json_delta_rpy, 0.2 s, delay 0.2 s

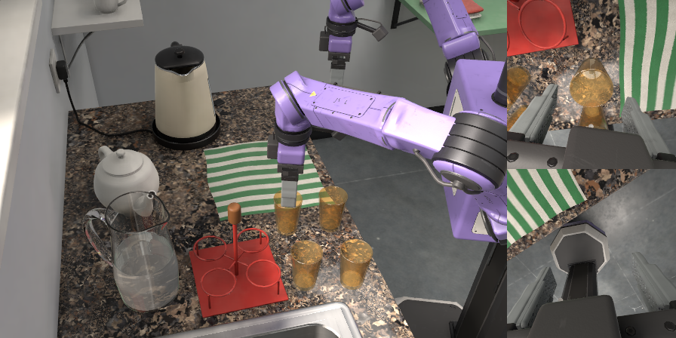R 392 -164 1092, 0 0 -100, 0 -100 0, 94. L 471 166 1034, 0 0 -100, 3 -100 0, 80. Base. Camera 430 988 1764, 11 -76 -64, -99 -14 0

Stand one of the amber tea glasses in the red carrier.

{"left": {"position": {"x": 0.0, "y": -0.2, "z": -17.2}}}
